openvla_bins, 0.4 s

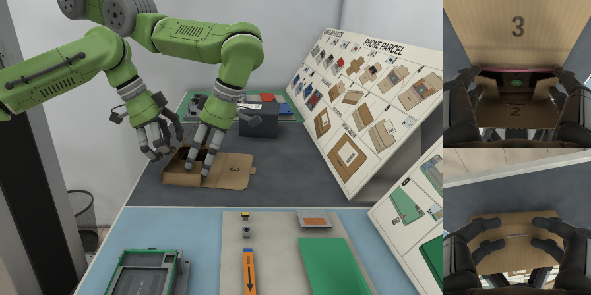R -117 5 695, 45 79 41, 13 -51 85, 42, tips 19 -29 131, 18 29 131, -18 29 131, -18 -27 129. L -40 17 684, -32 83 46, -18 42 -89, 117, tips 18 66 147, 18 -66 147, -18 -67 147, -18 65 146. Base. Camera 1160, -2 -91 -42

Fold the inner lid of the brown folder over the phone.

135 143 133 111 133 138 87 128 128 128 128 128 128 128 128 128 128 127 128 178 119 119 130 119 112 195 128 118 127 128 137 128 128 138 128 128 118 128 128 128 128
